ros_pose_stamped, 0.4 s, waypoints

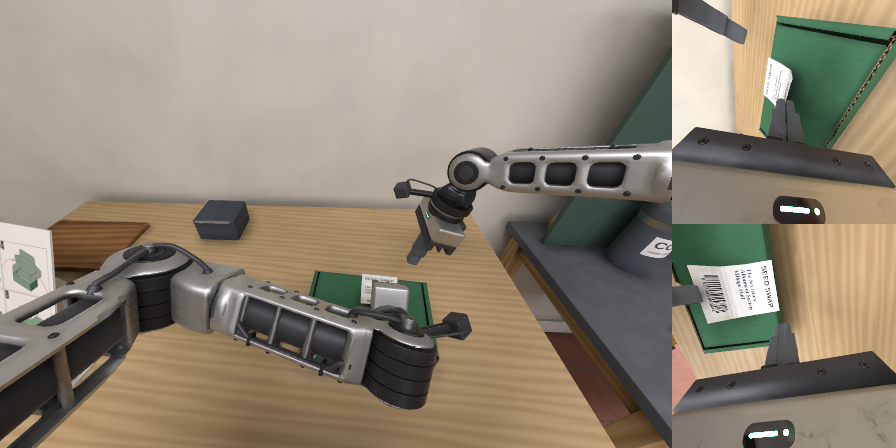R 487 -179 142, 3 26 -97, 99 -11 1, 0. L 385 -94 129, 73 -12 -67, -66 12 -74, 0. Base. Camera 126 -4 524, 78 -3 -62, -4 -100 0
right_pose: {position: {x: 0.4874, y: -0.1791, z: 0.1423}, orientation: {x: -0.737, y: -0.663, z: -0.099, w: 0.085}}
right_gripper: {position: 0.0000}
left_pose: {position: {x: 0.3851, y: -0.0942, z: 0.1291}, orientation: {x: -0.588, y: 0.699, z: -0.310, w: 0.263}}
left_gripper: {position: 0.0000}
base: {forward: 0.0000, left: 0.0000, turn_left: 0.000}

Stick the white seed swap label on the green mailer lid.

right_pose: {position: {x: 0.4928, y: -0.1270, z: 0.1263}, orientation: {x: -0.737, y: -0.663, z: -0.099, w: 0.085}}
right_gripper: {position: 0.0003}
left_pose: {position: {x: 0.3792, y: -0.0938, z: 0.1109}, orientation: {x: -0.589, y: 0.699, z: -0.311, w: 0.261}}
left_gripper: {position: 0.0004}
base: {forward: 0.0002, left: 0.0000, turn_left: 0.000}
